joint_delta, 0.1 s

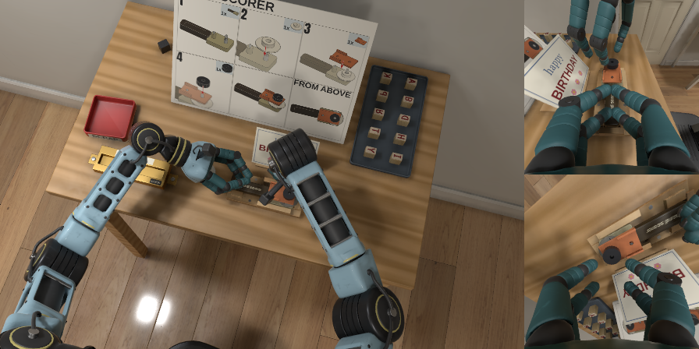R joints 67 3 -56 65 -134 104 161, 570 -25 879, 13 -5 -99, 39 92 0, 36, tips 19 -26 131, 19 26 131, -19 26 131, -19 -26 131. L joints 32 26 -21 81 -90 79 -158, 542 90 862, 9 -88 -47, -100 -10 0, 0, tips 19 5 131, 19 -8 131, -19 -6 131, -19 7 131. Torso joints 631. Base. Camera 177 -91 1964, 33 12 -94, 35 -94 0

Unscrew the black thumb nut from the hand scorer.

R488502491501498484484499t500500500i500500500m500500500r500500500 L494501497497496495490500t500498499i500504498m500505498r500496498 B500500500
